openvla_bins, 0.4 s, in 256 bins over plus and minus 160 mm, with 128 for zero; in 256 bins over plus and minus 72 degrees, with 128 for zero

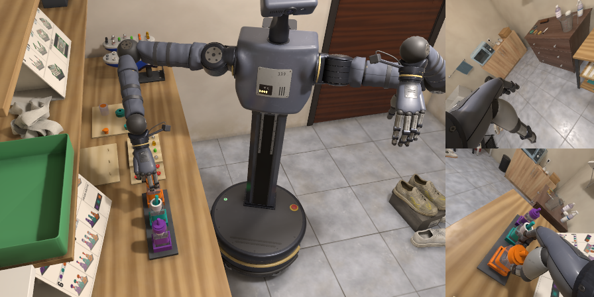R -260 122 1436, -1 73 68, 31 65 -69, 38, tips 15 20 124, 24 73 125, 6 73 125, -10 41 57, -22 42 51. L 492 -58 1123, -1 74 68, 15 -67 73, 96, tips 15 12 123, 21 -106 124, 4 -106 125, -13 -107 122, -28 -104 102. Base. Camera 1184, 1 -74 -68

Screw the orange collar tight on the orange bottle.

128 128 128 128 161 158 62 128 128 128 128 128 128 128 128 128 127 129 127 128 128 128 128 128 128 128 128 128 255 128 128 128 128 128 128 128 128 128 128 128 128 128 128 128 128 128 128
